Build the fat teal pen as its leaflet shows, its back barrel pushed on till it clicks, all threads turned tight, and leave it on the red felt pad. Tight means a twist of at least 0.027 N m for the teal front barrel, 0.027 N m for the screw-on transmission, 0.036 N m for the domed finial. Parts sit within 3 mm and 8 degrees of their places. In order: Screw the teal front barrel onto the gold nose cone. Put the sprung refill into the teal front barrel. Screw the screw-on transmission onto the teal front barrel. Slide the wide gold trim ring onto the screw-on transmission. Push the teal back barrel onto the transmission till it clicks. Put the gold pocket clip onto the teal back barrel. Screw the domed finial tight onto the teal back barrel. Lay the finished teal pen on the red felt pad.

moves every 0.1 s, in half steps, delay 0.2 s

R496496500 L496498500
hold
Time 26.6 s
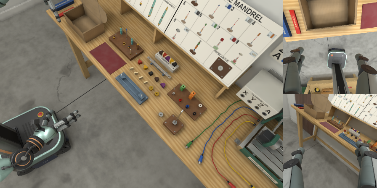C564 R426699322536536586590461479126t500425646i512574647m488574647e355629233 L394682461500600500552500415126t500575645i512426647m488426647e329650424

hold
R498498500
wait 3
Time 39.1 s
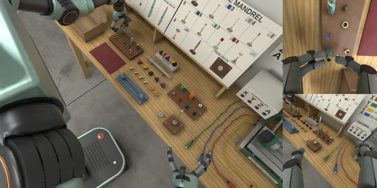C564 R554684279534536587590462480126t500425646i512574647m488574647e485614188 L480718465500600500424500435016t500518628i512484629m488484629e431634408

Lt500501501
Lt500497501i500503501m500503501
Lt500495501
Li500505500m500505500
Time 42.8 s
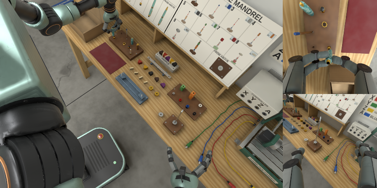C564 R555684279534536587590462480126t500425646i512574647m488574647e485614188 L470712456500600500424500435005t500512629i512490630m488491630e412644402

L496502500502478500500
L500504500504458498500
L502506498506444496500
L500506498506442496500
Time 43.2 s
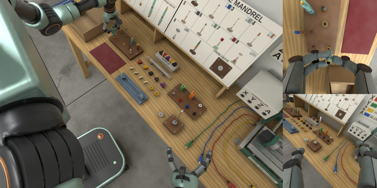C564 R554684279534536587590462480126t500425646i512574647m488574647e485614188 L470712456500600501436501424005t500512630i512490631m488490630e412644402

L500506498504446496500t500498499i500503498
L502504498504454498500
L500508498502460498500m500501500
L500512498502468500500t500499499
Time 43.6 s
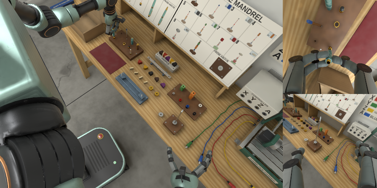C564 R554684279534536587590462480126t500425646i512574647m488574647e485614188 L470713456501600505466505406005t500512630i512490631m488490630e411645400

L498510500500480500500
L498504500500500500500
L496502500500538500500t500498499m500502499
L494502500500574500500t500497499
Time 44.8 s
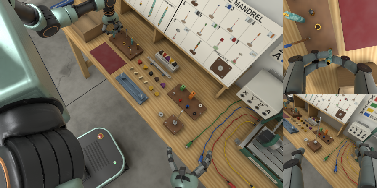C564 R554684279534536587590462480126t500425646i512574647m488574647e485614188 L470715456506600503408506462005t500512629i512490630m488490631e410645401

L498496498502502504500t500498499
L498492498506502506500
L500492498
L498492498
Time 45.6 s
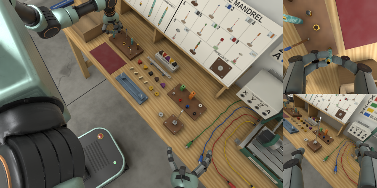C564 R554684279534536587590462480126t500425646i512574647m488574647e485614188 L470715456503600505407504464005t500512630i512490631m488490631e410646400

L500492500
Li500502499
L498498500
L498502498m500501499
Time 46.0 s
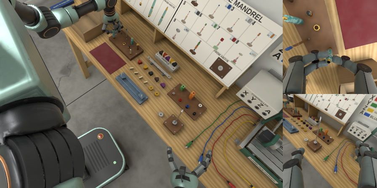C564 R554684279534536587590462480126t500425646i512574647m488574647e485614188 L471714456503600505407504464005t500513630i512490631m488490631e410646400

Lt500498499
hold
hold
Lt500498498
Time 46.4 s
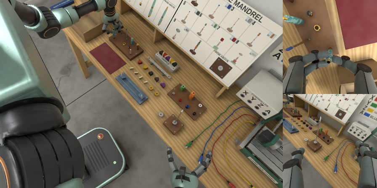C564 R554684279534536587590462480126t500425646i512574647m488574647e485614188 L471714456503600505407505464005t500512630i512490630m488490631e411646400

hold
hold
L498502500
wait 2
L498500498502454500500t500497499m500502499
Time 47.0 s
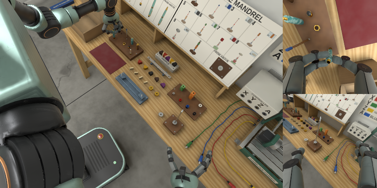C564 R554684279534536587590462480126t500425646i512574647m488574647e485614188 L471715456503600505407505464005t500512629i512490630m488490631e411646400

L498498498502408498500
L498498498502388496500
L500498498504386496500t500497498i500502499m500503498
L500500498504384496500
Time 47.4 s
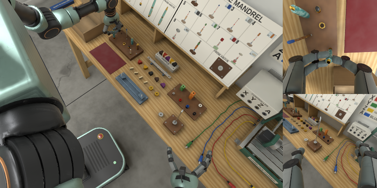C564 R554684279534536587590462480126t500425646i512574647m488574647e485614188 L471715456501600507430506429005t500512630i512490630m488490631e411646399

L500500498504384496500
L500504500502420498500
L498508500
L496508500498528500500m500503499
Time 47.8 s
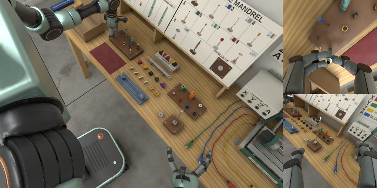C564 R554684279534536587590462480126t500425646i512574647m488574647e485614188 L471715456497600509504509401005t500512629i512490630m488490630e414646398

L494508500496574502500t500496498i500503499
L494506500496596504500t500495498m500504499
L494506502498606504500i500504499
L496506502496606502500
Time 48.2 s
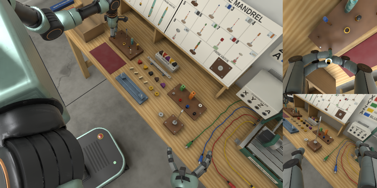C564 R554684279534536587590462480126t500425646i512574647m488574647e485614188 L471715456498600509477508403005t500512629i512490630m488490629e413646398

L494506500496608502500
L494506500496604504500
L494506502498602504500
L496502502498570502500
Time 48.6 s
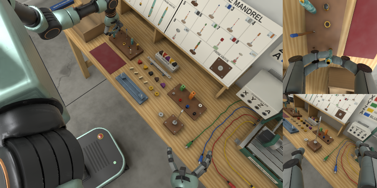C564 R554684279534536587590462480126t500425646i512574647m488574647e485614188 L471715456502600506412505453004t500512629i512490630m488490630e411646399

L496496500t500496498
L496496500500476500500
L498496498502430498500t500497499i500503499m500503499
L498496498502404496500t500498499m500502499
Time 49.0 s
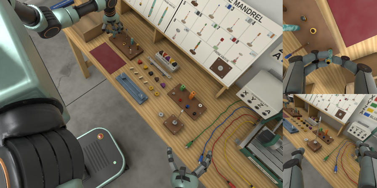C564 R554684279534536587590462480126t500425646i512574647m488574647e485614188 L471715456503600505404504473004t500512629i512490631m488490630e411646400

L498498498502398496500
L500498498502396496500
L500498498504398498500m500503498
L500498498504398498500
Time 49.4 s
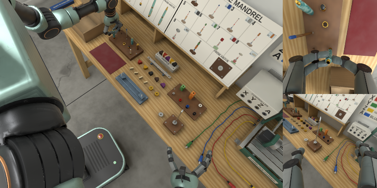C564 R554684279534536587590462480126t500425646i512574647m488574647e485614188 L471715456501600508438506422005t500512629i512490631m488490631e412646399

L500498498502398496500
L500502500502430496500
L498508500
L496508500500528502500
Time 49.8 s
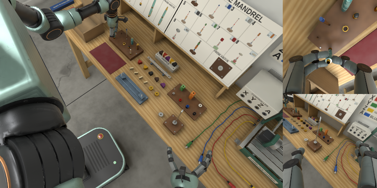C564 R554684279534536587590462480126t500425646i512574647m488574647e485614188 L471715456497600509504509400005t500512629i512490631m488490630e414646398

L496508498496574504500
L496508500496598504500t500496499i500503499
L494506500496604502500
L494506500496606502500m500503500
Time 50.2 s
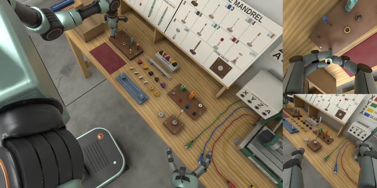C564 R554684279534536587590462480126t500425646i512574647m488574647e485614188 L471715456498600509477508403005t500512629i512490630m488490629e413646398

L494506500496606504500i500504498
L494506502496606504500
L494506502496602504500
L496502500498572502500
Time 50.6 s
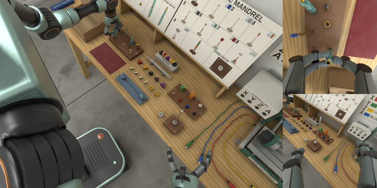C564 R554684279534536587590462480126t500425646i512574647m488574647e485614188 L471715456502600507417505444004t500512629i512490630m488490630e411646399

L496498500
L496496498500476500500
L496496498502428498500t500498499i500503498m500502499
L498498496502404496500m500502499
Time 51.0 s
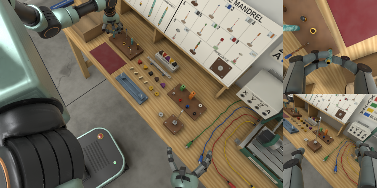C564 R554684279534536587590462480126t500425646i512574647m488574647e485614188 L471715456503600505404504474004t500512629i512490631m488490631e411646400

L500498496502398496500
L500498498502396496500
L500498500504398498500
L500498500502398498500
